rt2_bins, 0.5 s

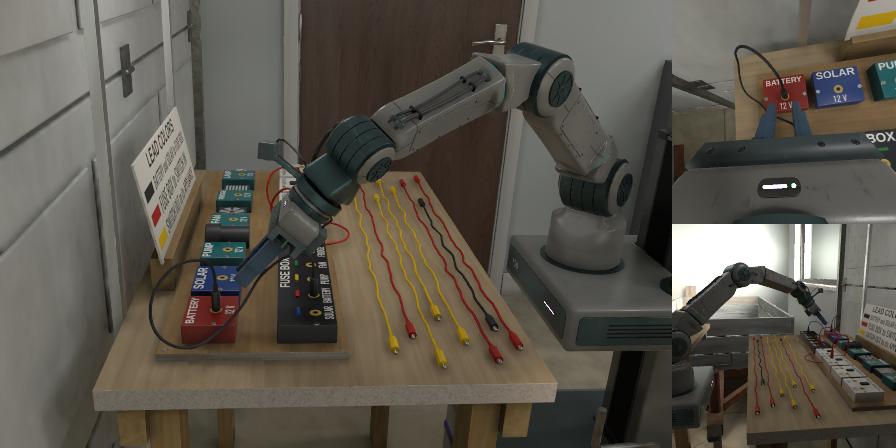R 720 401 877, 65 1 -76, -4 -100 -5, 22. Base. Camera 672 1223 1266, -8 -93 -36, -100 7 3

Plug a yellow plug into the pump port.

0 102 127 155 169 177 94 204 128 128 128
